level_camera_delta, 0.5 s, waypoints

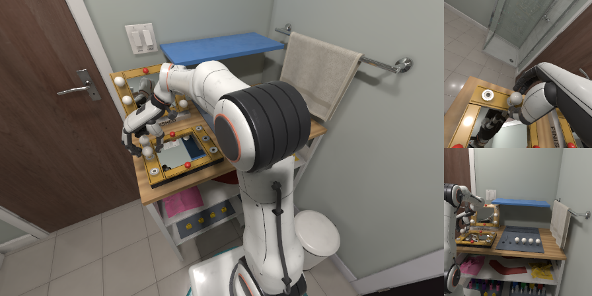R -282 493 485, -4 100 -2, -98 -4 -21, 49, tips 22 32 176, 34 102 178, 9 103 177, -14 58 85, -31 57 77. Base. Head -20 45. Camera 584, 0 71 71, 100 0 0

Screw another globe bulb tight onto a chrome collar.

R497498499502500496500t499499500i500499500m500500500r500497507l501499507 B500500500 E500500
